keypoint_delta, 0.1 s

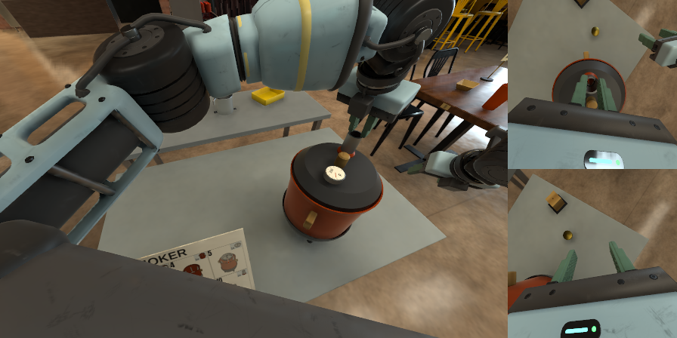R 481 364 296, 27 82 51, 89 -1 -45, 60. L 244 232 326, 28 93 22, 62 -1 -79, 19. Base. Head 12 49. Camera 628, 0 75 66, 100 0 0

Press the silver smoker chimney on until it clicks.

R501501502500501500500501500 L503526502494501502499501495 B500500500
